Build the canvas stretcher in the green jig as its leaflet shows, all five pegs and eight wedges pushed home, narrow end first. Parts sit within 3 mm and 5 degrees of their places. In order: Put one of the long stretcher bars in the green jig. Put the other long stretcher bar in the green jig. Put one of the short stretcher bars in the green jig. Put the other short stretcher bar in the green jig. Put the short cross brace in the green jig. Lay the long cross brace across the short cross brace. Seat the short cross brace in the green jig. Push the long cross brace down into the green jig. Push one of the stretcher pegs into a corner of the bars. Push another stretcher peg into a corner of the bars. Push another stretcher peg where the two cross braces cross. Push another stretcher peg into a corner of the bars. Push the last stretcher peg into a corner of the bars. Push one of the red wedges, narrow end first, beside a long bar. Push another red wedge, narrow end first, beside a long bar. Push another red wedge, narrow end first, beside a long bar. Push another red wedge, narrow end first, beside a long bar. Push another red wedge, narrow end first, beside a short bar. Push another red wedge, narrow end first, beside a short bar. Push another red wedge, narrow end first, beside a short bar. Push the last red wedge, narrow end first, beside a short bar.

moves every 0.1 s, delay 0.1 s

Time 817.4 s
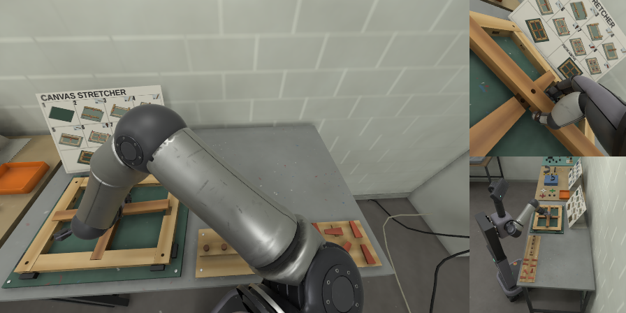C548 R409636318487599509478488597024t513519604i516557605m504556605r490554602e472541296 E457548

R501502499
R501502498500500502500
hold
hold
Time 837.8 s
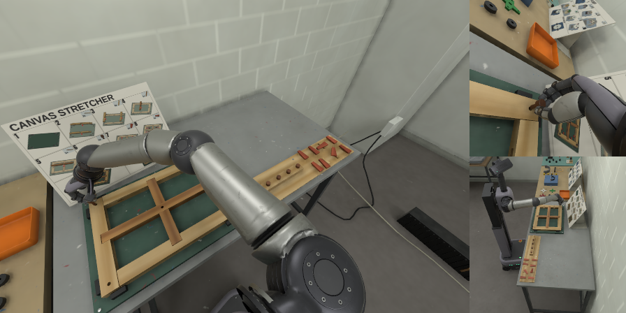C548 R384631324497600499400497494008t513529604i520551605m506548605r492536547e478567315 E457548

hold
R501499500
R501499501
R501500501
R501502500
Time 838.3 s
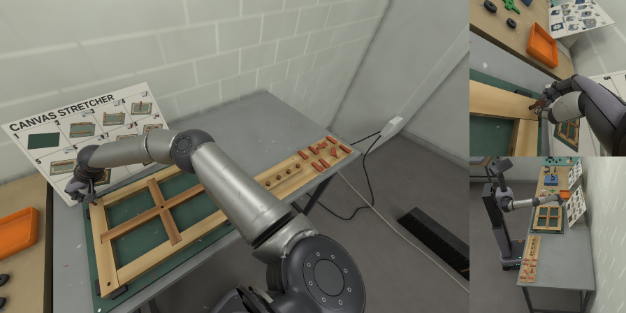C548 R384631324496600500400496494008t513529604i520551605m506548605r492536547e479567315 E457548

R501503499
R500504499
R500503499
hold
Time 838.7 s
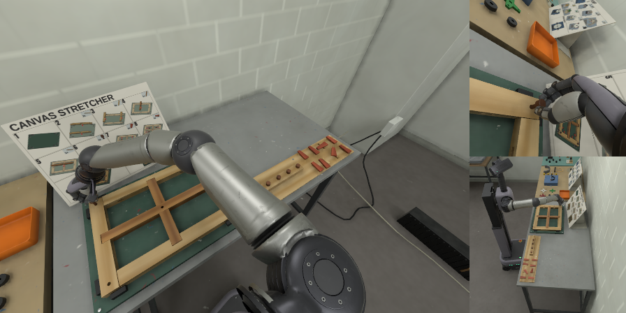C548 R384632324496600499400496494008t513529604i520551605m506548605r492536547e479567315 E457548

hold
hold
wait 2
R501499498
hold
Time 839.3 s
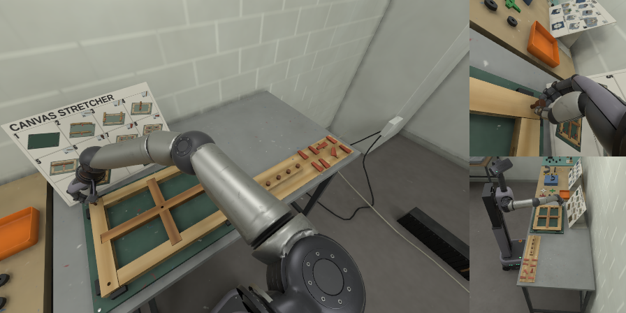C548 R384632324496600499400496494008t513529604i520551605m506548605r492536547e479568315 E457548

hold
R501499499
hold
hold
R500501498503501500500
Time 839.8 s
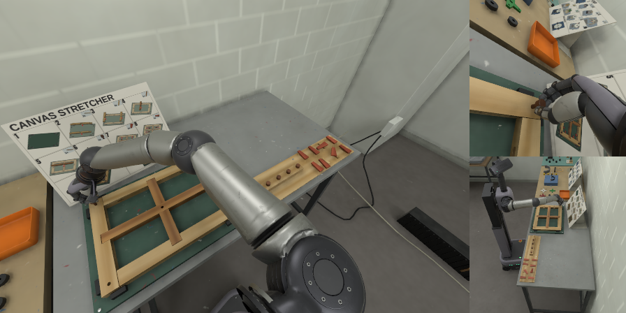C548 R384632324496600499400496494008t513529604i520551605m506548605r492536547e479568315 E457548

R500503498505501499500
R500504497506500499500
R501505498504500500500
R501504499
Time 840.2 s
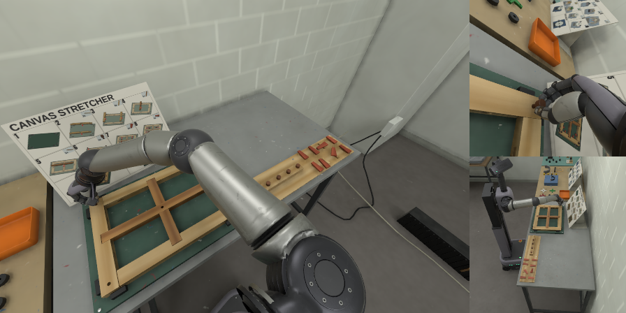C548 R384634324497600505400497494008t513529604i520551605m506548605r492536547e478566314 E457548

R501504500499500500500
R500504501496500499500
R500506501494500498500
R500508500
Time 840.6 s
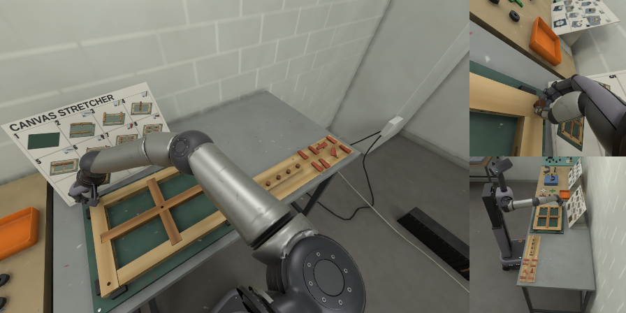C548 R384635325497600502400497495008t513529604i520551605m506548605r492536547e478568314 E457548

R500509499
hold
hold
Rt499510497m499496499
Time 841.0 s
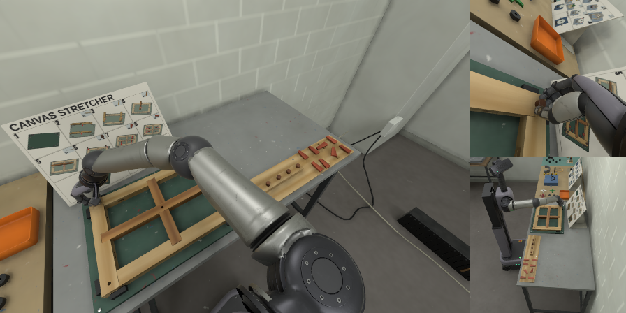C548 R384637324498600499400498495008t513529604i520552605m506548605r492536547e477570314 E457548

hold
hold
Rt500505499i500497499m500498499
Rt501500500i501500500m501500500
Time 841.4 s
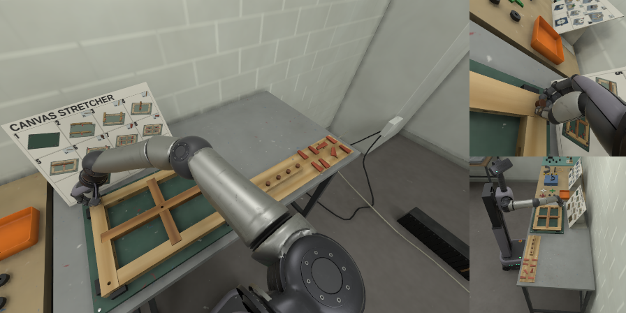C548 R384637324498600499400498495008t513529604i520552605m505547606r492536547e477570314 E457548

Rt500498500i500502500m501502500
Rt500497500i499503500m500503500
Rt500496500i499504500m500504500
Rt500491500i500508500m500511500r500499502
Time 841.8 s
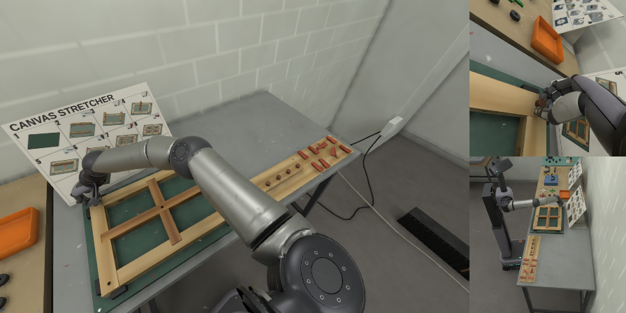C548 R384637324498600499400498495011t513528604i520554605m505550605r492536547e477570314 E457548

Rt500488500m500514499r500499504
Rt499487500i500503500m500513499r500498505
Rt499489500m500506500r500499505
Rt499492500m500499500r500499504
